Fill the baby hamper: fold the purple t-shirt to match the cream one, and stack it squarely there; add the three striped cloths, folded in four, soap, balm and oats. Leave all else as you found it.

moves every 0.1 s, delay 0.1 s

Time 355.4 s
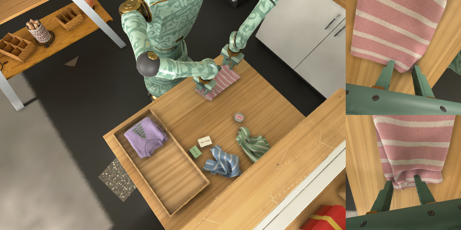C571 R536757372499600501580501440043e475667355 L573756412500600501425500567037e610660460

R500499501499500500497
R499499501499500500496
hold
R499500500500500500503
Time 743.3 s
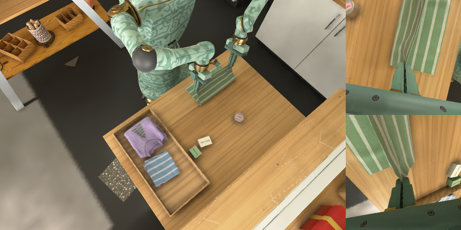C571 R526739365493591459560471425002e473657354 L571738401490590457441529575002e611663483

R489519514497500497500 L489519514497500497500
R494511508 L493512508
R498504503
hold
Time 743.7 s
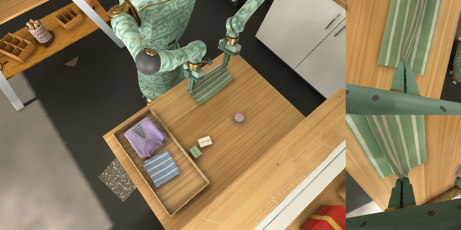C571 R521747370496590456558466426002e475662354 L567746406493588454442534574002e612668484

hold
hold
R500500501503499496500 L500500501
R500502501506497491500 L500501501
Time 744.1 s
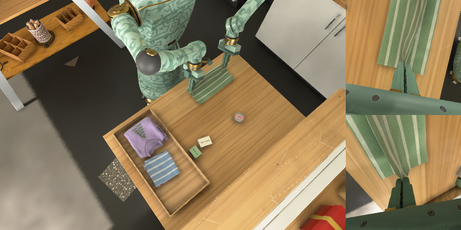C571 R521747370497590456558466426002e475662354 L567746406493588454442534574002e612668484

R500503501507495489500 L499502501
R500503502508495489500 L499503501
R499503502508495489500 L499503502
R499503502508495489500 L499503502
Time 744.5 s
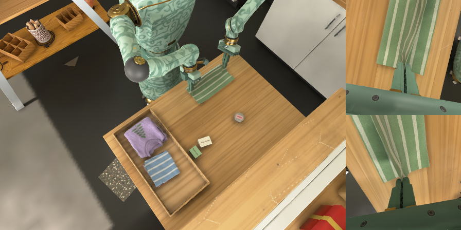C571 R521748371513593467558466426002e464665348 L567748407493588454442534574002e612669484

R499504502508495490500 L499504502499501500500
R499505502508495490500 L499504502
R499504502508495489500 L499504503
R499503503508495489500 L499504503
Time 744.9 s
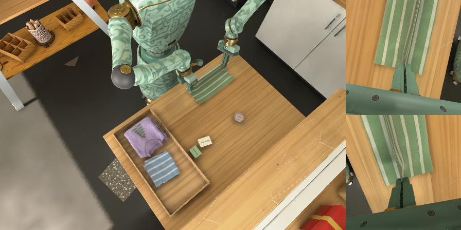C571 R521751371531593481558465426002e447673344 L566750407492588453442535574002e612671485

R499504504508496489500 L499505502
R500505504508496490500 L499506502
R499506503505497494500 L498506503
R497507504 L497507504
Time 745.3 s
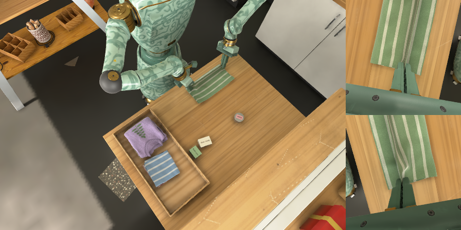C571 R521753373543590492558465426002e438678343 L566752408493588453442535574002e612672485

R497507504 L497507505
R497506504 L497506504
L498503502
R499501501
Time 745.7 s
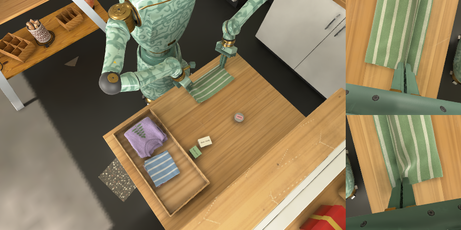C571 R520756374544590493558466426002e437681343 L565755410493588453442535574002e613674485

hold
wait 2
R498499501500500499510 L499499502500500500510
R498499502500500499515 L498499503501500500515
R497499504 L497499504
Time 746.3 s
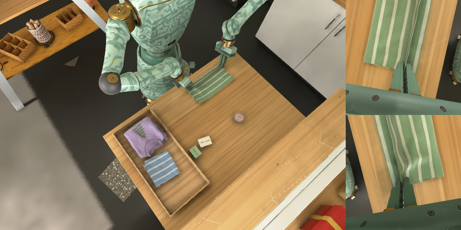C571 R519756374545589493558465426016e436682343 L565755410492588453442534574016e613675485

R497499505501500500509 L496499504500500499509
R496498504 L497499505e500498500
R497497504 L497498504500500500500e500496500
R497494503 L497494503
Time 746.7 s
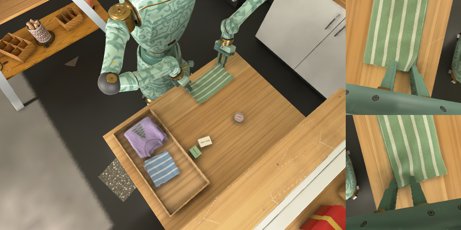C571 R518755376545589494558466426026e435682343 L563754412493588453442535574026e612674484

R498490503500500500504 L497489503501500500504
R498487503 L498486502
R498487502 L498487502500500500500
R499492501e500492500 L499492501
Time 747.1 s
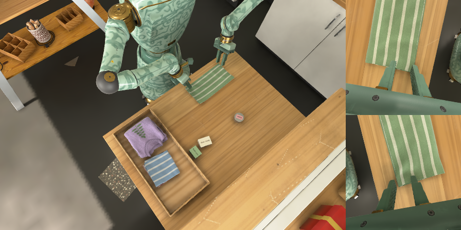C571 R517751377545589494558466426030e434680343 L562750413493589454442534574030e612671485

R500497501 L500497500
hold
R500499500
hold
hold
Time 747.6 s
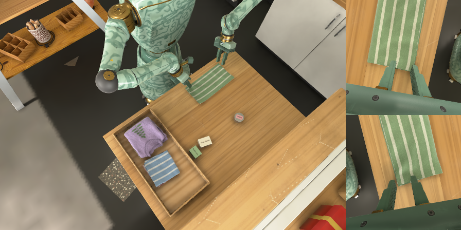C571 R517749377545589494558466426030e434678343 L562749413493589454442534574030e612670486

R502498498502504502503 L499498500501504498503
R504497496505509505505 L497497499502509496505
R506496494506512506500 L496496498503511494500
R508495493506512506503 L496496498503511494503
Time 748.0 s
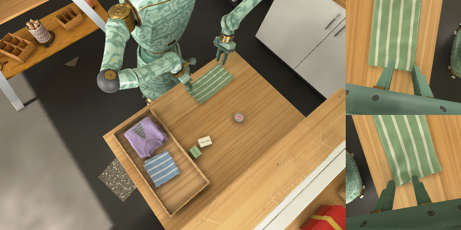C571 R518749376540591494552472420035e436677343 L561748412493590456450535579035e612668484

R509494492506512506500 L495495497503511495500
R510493491505512505500 L495495497503511495500
R511492491505511505500 L494494497503511494500
R512492490506511506505 L494494497503511494505e492482485
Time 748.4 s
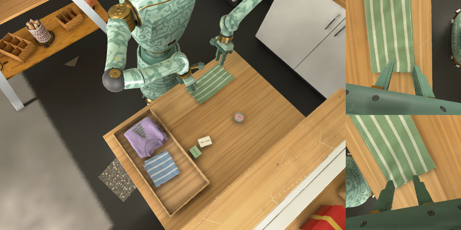C571 R523746372531595496539483409038e442675343 L560746411494592462467534588038e610663478

R512492491506512506500 L494494496503511495500
R513492491506512505500 L493494495503511495500
R512493492506512505500 L493494496503511495500
R512493492506511506505 L493494495502511494505
